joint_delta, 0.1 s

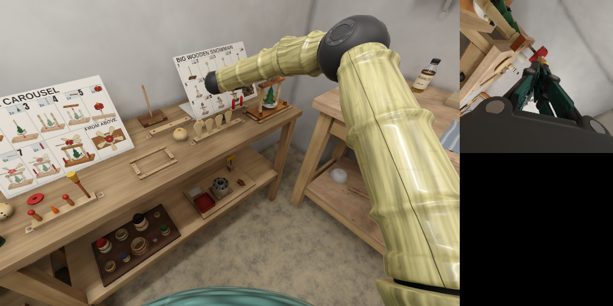R joints 114 1 43 70 53 94 -1, 1018 -88 1040, 63 -77 -10, 45 25 86, 3. Torso joints 538. Base. Head 3 43. Camera 133 4 1392, 73 3 -68, 5 -100 0

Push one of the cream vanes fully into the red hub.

R499502499496498495498497 B500500500
